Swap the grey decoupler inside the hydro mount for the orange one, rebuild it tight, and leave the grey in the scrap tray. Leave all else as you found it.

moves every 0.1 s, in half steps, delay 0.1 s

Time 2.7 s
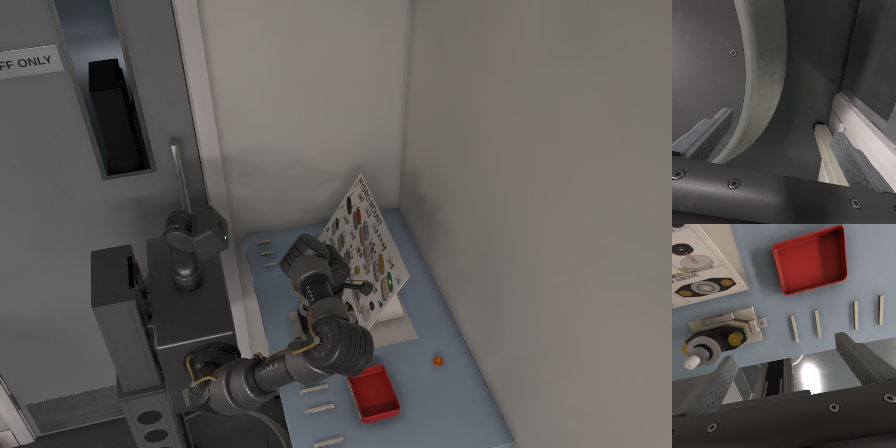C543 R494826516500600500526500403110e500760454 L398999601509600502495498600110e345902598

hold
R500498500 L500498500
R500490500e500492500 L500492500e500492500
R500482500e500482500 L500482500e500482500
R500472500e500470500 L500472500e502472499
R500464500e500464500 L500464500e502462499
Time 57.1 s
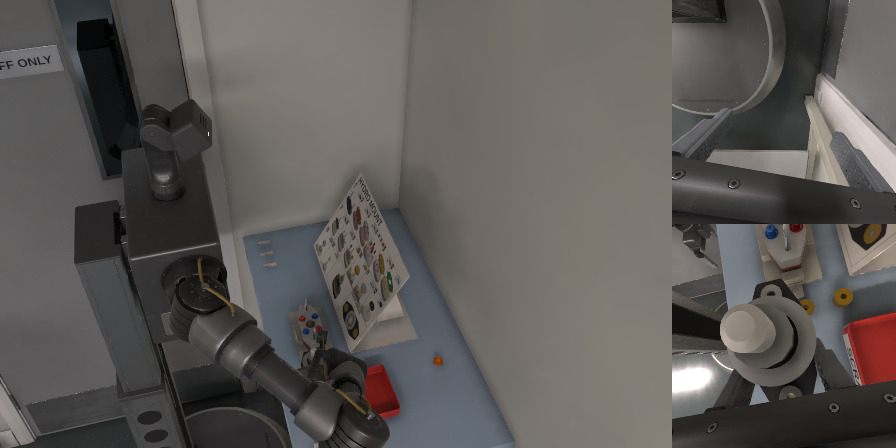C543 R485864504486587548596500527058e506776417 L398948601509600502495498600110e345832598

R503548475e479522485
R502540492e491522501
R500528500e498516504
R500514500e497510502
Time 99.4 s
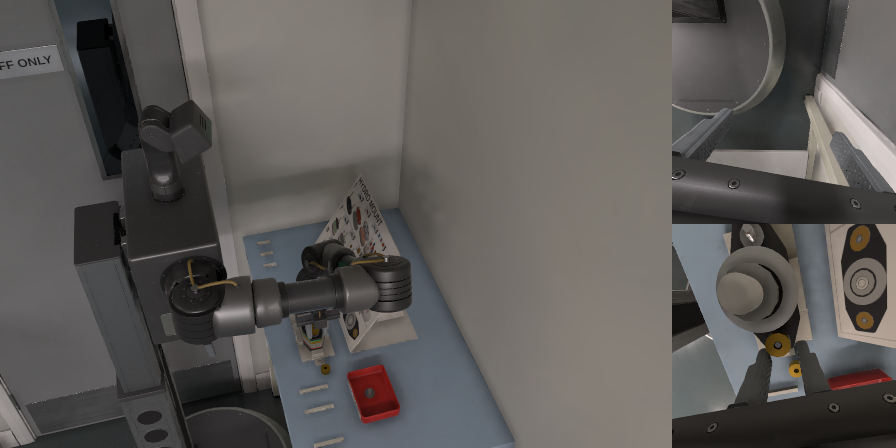C543 R485859539498600508597500526029e524761496 L398948601509600502495498600110e345832598

R481500515
R495500470
R511500443
R518500450
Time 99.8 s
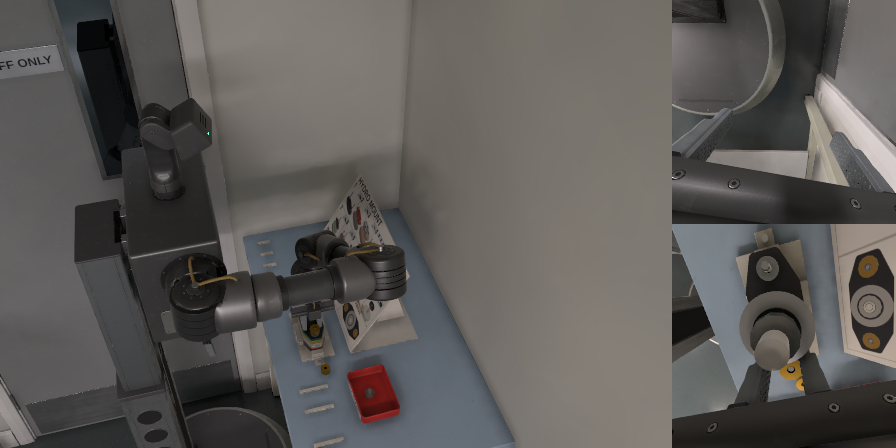C543 R482859544498600508597499526030e523762501 L398948602509600502495499600110e345832598

R515500483
R505500530e495492522
R491500556
R482500545
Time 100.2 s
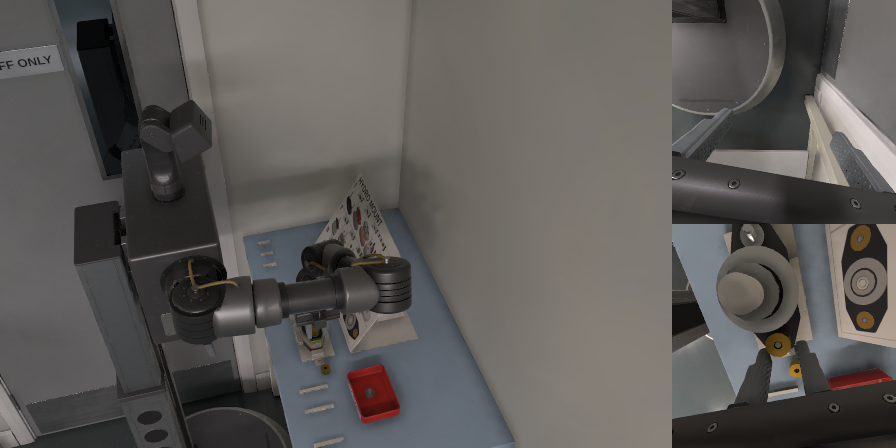C543 R485859539498600508597500526029e524762496 L398948601509600502495498600110e345832598

R483500514
R495500470
R509500444
R516500451
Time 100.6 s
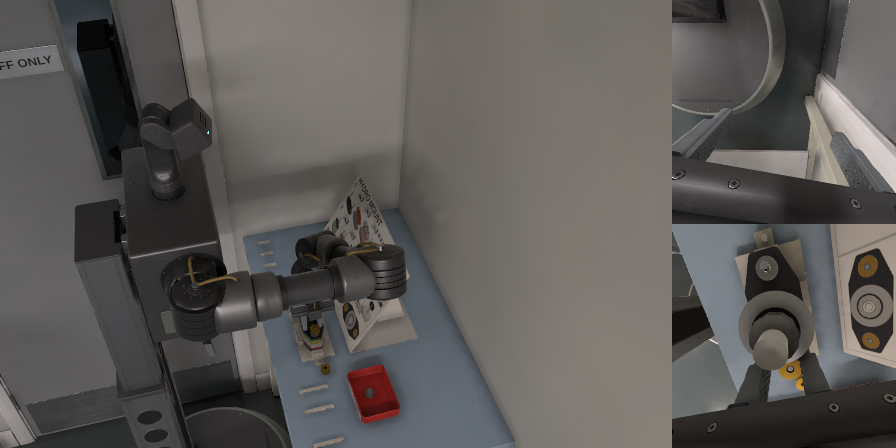C543 R482859544498600508597500526030e523762501 L398948602509600502495499600110e345832598

R516500485
R505500530
R491500556
R482500545
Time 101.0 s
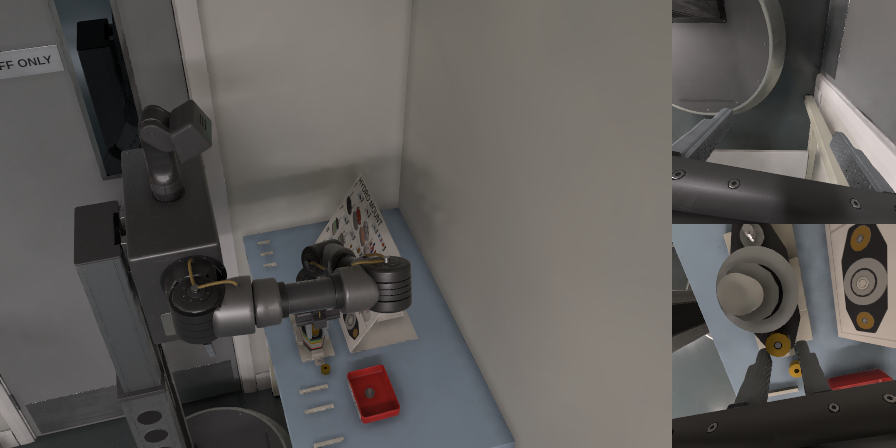C543 R485859539498600508597500526030e524762496 L398948601509600502495498600110e345832598

R483500514
R495500470e505496485
R509498444
R516498451
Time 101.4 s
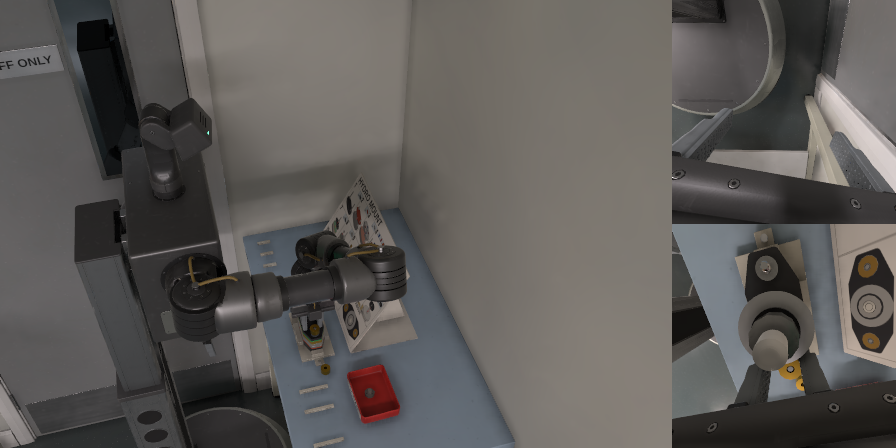C543 R482859544498600508597499526030e523762501 L398948602509600502495499600110e345832598

R516500485
R507500529
R491500556
R482500545
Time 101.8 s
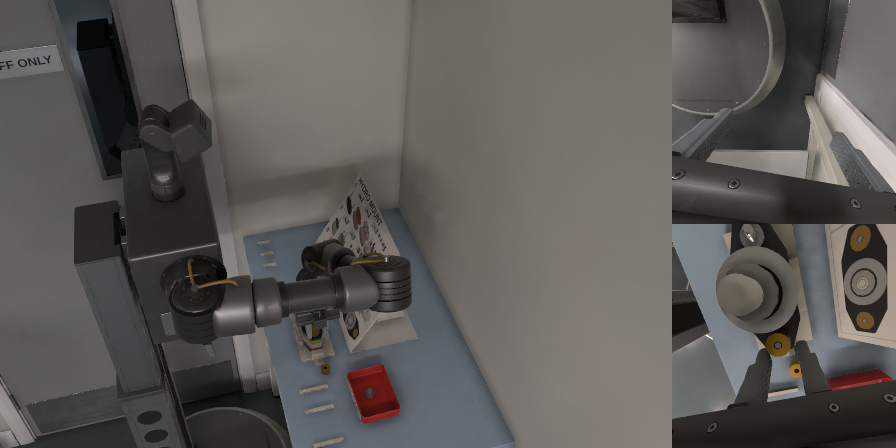C543 R485859539498600508597500526029e524762496 L398948601509600502495498600110e345832598

R483500514
R495500470
R509500444
R516500451
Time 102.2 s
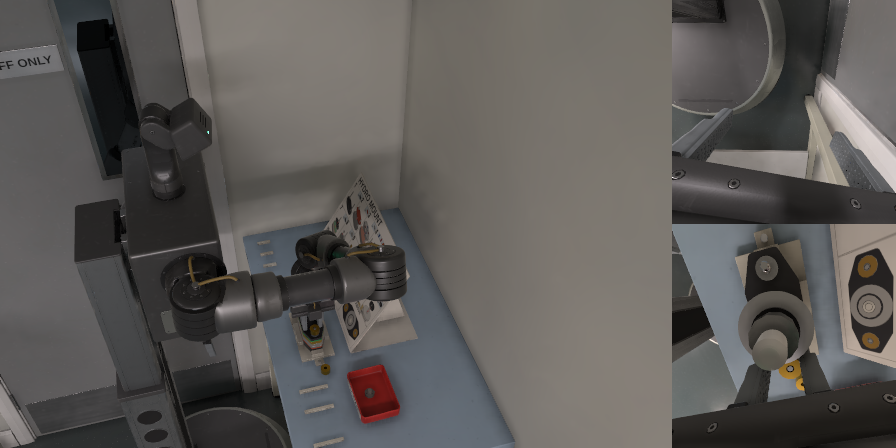C543 R482859544498600508597499526030e523762501 L398948602509600502495499600110e345832598

R515500483
R505500530e495492522
R491500556
R482500545
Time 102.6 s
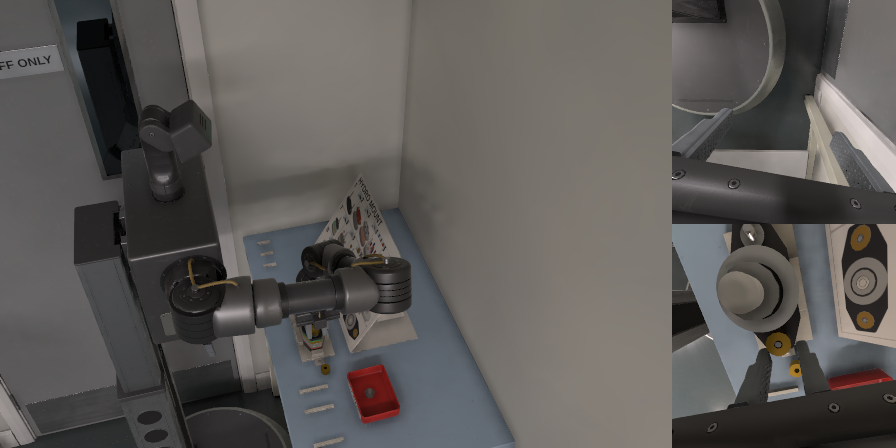C543 R485859539498600508597500526029e524762496 L398948601509600502495498600110e345832598

R483498514
R499500469
R517500446
R516500451
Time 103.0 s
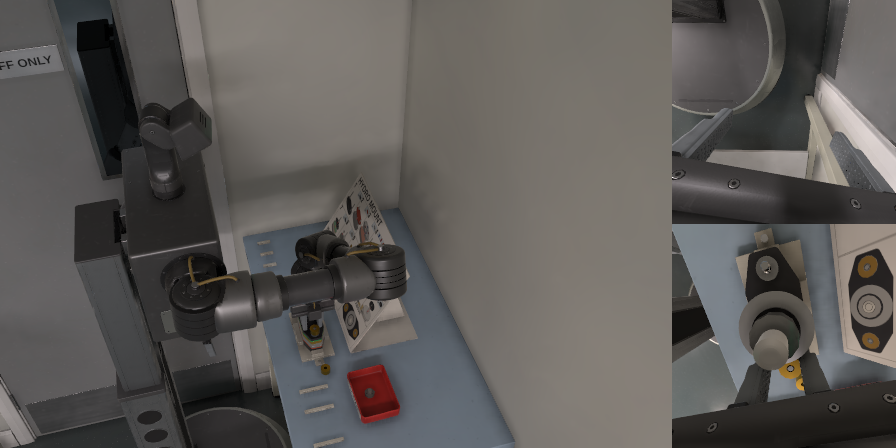C543 R482859544498600508597499526029e523762501 L398948602509600502495499600110e345832598

hold
hold
hold
hold
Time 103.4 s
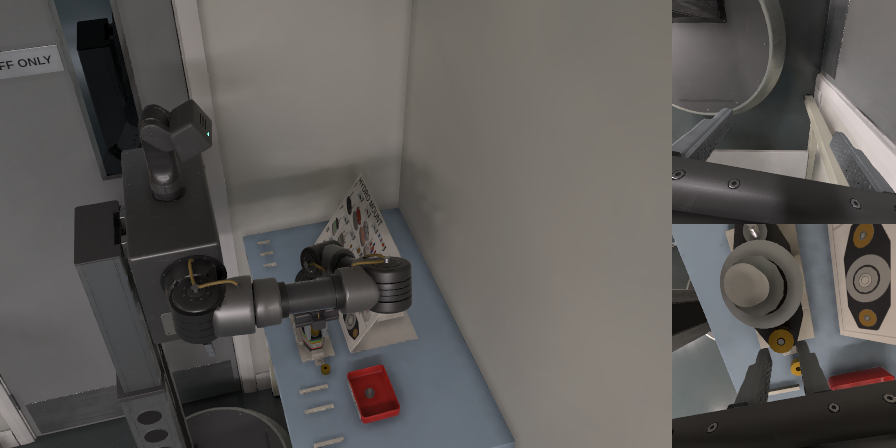C543 R484859538498600508597500526029e524762495 L398948601509600502495498600110e345832598

R501500497
hold
R502500496
hold
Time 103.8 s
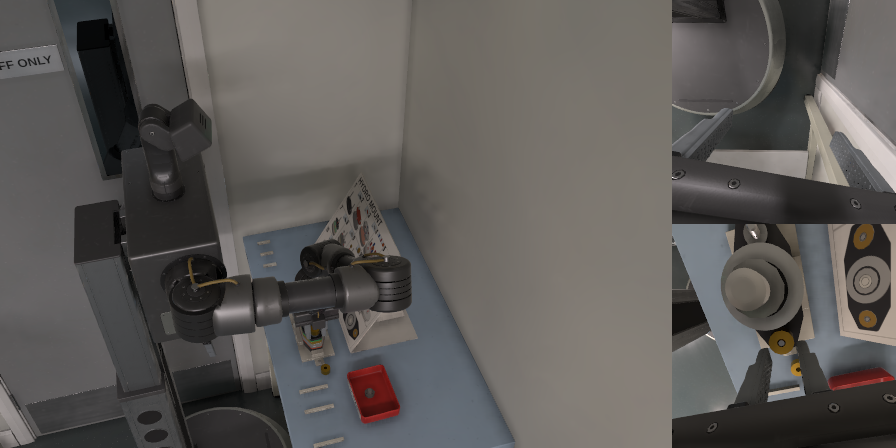C543 R484859538498600508597500526029e524762495 L398948601509600502495498600110e345832598

R502500499
hold
hold
hold
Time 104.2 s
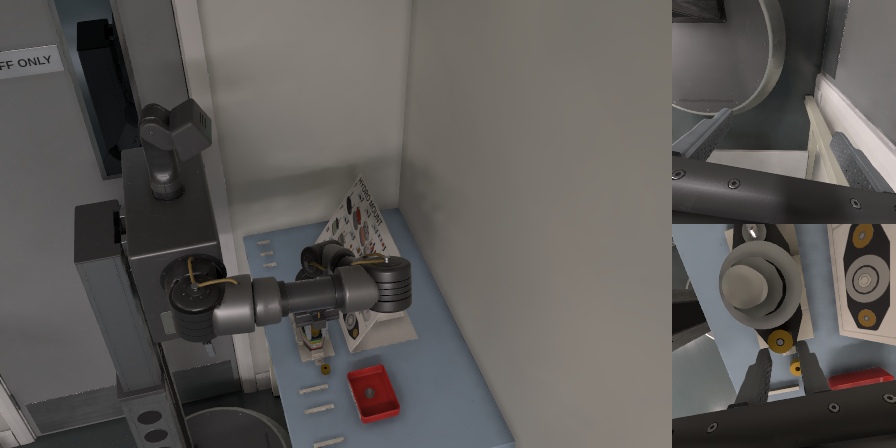C543 R484859537498600508597500526029e525762494 L398948601509600502495498600110e345832598

R503500501
R505500508
R499500532
R488500551
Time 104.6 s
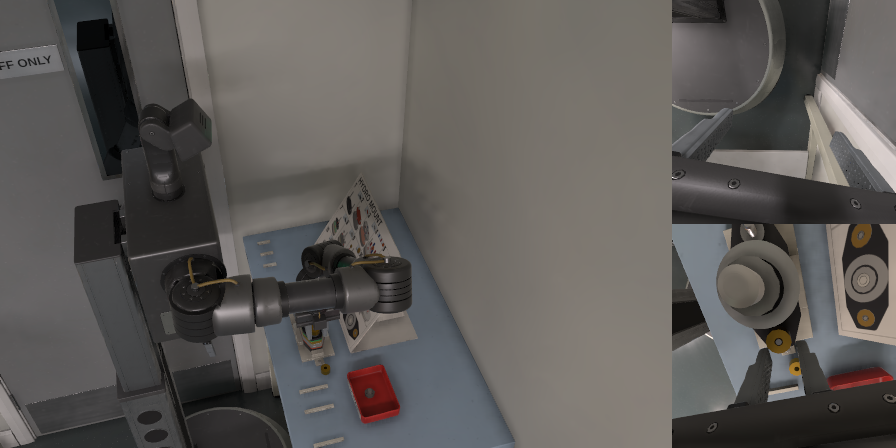C543 R485859538498600508597500526029e525762494 L398948601509600502495498600110e345832598

R481500544
R484500515
R494500473e506496484
R509500444e514494455
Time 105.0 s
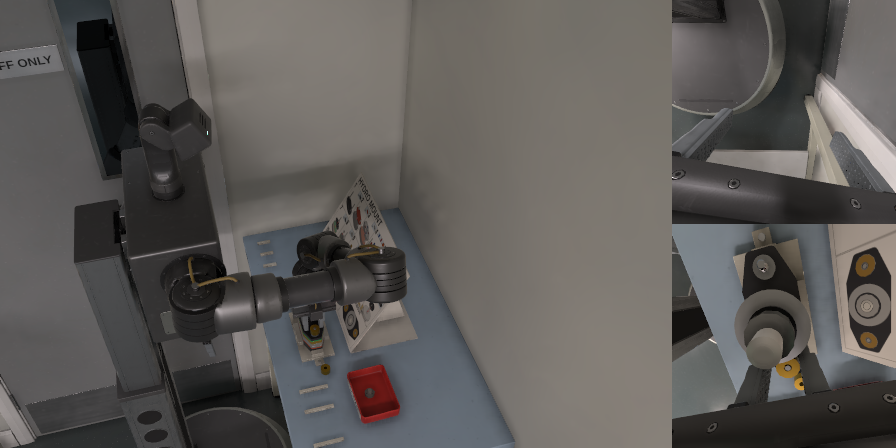C543 R482859545498600507597500526029e523762502 L398948602509600502495499600110e345832598

R517500453
R518500484
R505500530
R489500557
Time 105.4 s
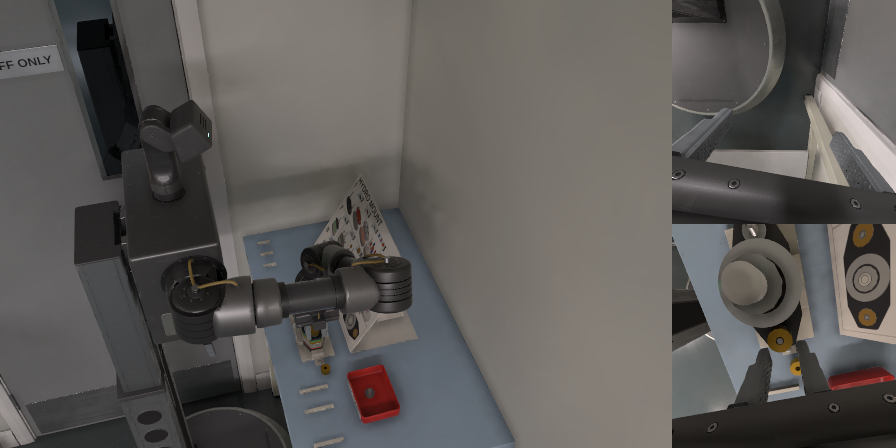C543 R485859537498600508597500526029e525761495 L398948601509600502495498600110e345832598

R479500549
R480500518
R495500470
R511500443
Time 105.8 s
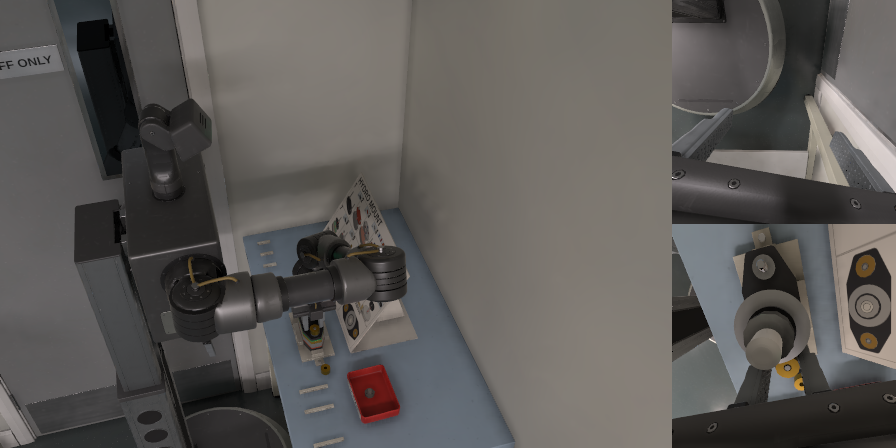C543 R482859545498600507597500526029e522762502 L398948602509600502495499600110e345832598

R519500452
R516500485
R501500531e495494525
R484500553497498499500e485494558
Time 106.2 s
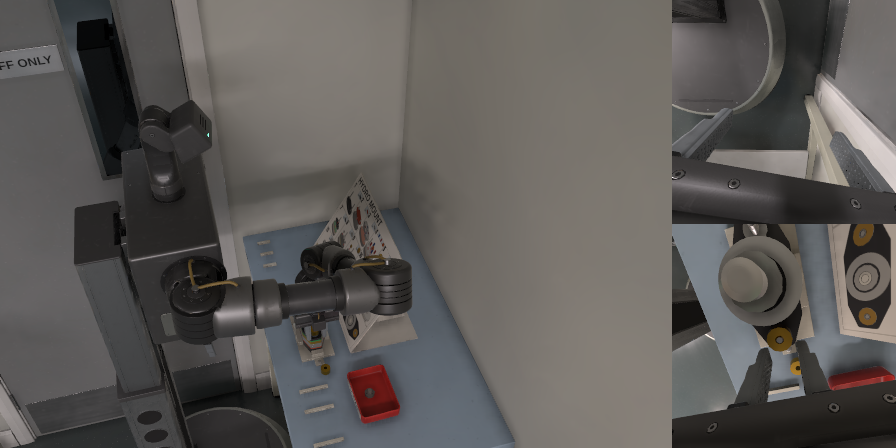C543 R485859537498600508597500526029e525762494 L398948601509600502495498600110e345832598

R487498535492488498500
R498500494485472495500
R505500478490438495500
R503500486496412498500
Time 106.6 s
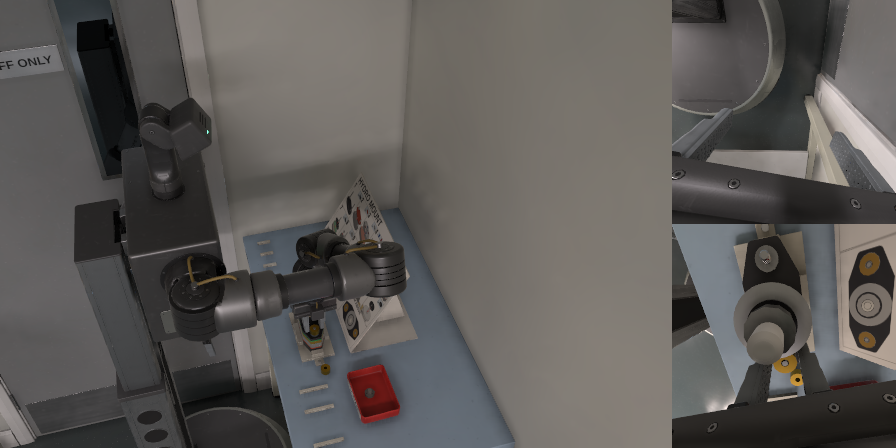C543 R483859543499600502594500534029e522760504 L398948602509600502495499600110e345832598

R502500496500432500500
R501500502500470500500
hold
R500500500499500498484
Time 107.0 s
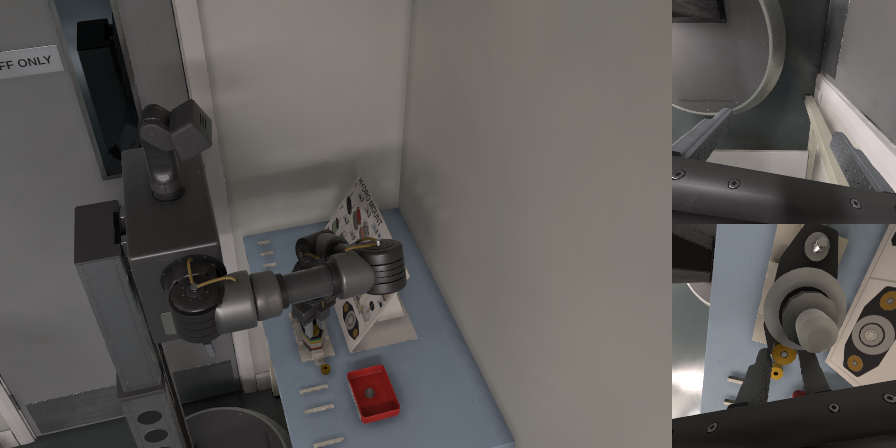C543 R483859541500600500571500571029e522759505 L398948601509600502495498600110e345832598

hold
R499500498500500500500
hold
R499500498500504500500
